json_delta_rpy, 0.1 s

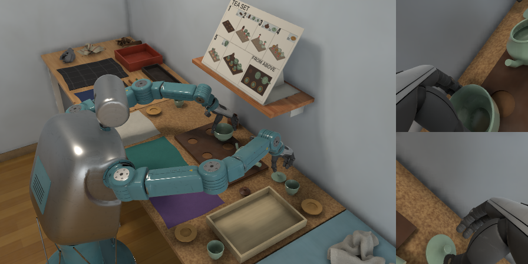R 788 -365 63, 0 0 -100, 100 -2 0, 41, tips 15 19 124, 21 75 125, 4 75 125. L 733 -46 84, 0 0 -100, -95 30 0, 90, tips 15 9 124, 21 -98 126, 4 -94 125. Base. Camera -155 -1162 1098, 45 67 -59, 84 -55 1

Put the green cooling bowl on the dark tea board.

{"right": {"grip": 0.43}, "left": {"position": {"x": -1.0, "y": -8.3, "z": -0.2}, "rotation": {"roll": 0.2, "pitch": 0.3, "yaw": -0.4}, "grip": 0.79}}
